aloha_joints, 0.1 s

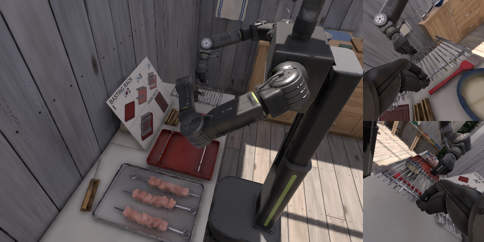R joints 42 67 -60 95 114 -65 -78, 422 -274 129, -6 8 -100, 0 100 8, 0, tips 14 38 103, 21 41 105, 4 34 102, -9 36 47, -18 35 43. L joints 54 21 -77 96 76 -53 -25, 420 -85 129, -5 -9 -99, -1 100 -9, 0, tips 13 -40 103, 20 -43 105, 4 -38 103, -8 -36 47, -18 -35 43. Torso joints 862. Base. Camera 207 840 858, 21 -70 -68, -95 -30 1
[0.945, 0.370, -1.341, 1.667, 1.325, -0.929, -0.433, 0.00, 0.013, -0.040, 0.103, 0.020, -0.043, 0.105, 0.004, -0.038, 0.103, -0.008, -0.036, 0.047, -0.018, -0.035, 0.043, 0.727, 1.165, -1.043, 1.666, 1.983, -1.142, -1.359, 0.00, 0.014, 0.038, 0.103, 0.021, 0.041, 0.105, 0.004, 0.034, 0.102, -0.009, 0.036, 0.047, -0.018, 0.035, 0.043, 0.862, 0.000, 0.000, 0.000]

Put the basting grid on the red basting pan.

[0.931, 0.553, -1.300, 1.804, 1.406, -0.956, -0.489, 0.00, 0.016, -0.059, 0.093, 0.017, -0.033, 0.100, 0.004, -0.033, 0.100, -0.008, -0.036, 0.047, -0.018, -0.035, 0.043, 0.781, 1.110, -1.102, 1.803, 1.890, -1.065, -1.161, 0.00, 0.017, 0.056, 0.094, 0.016, 0.029, 0.099, 0.004, 0.030, 0.099, -0.009, 0.036, 0.047, -0.018, 0.035, 0.043, 0.861, 0.000, 0.000, 0.000]
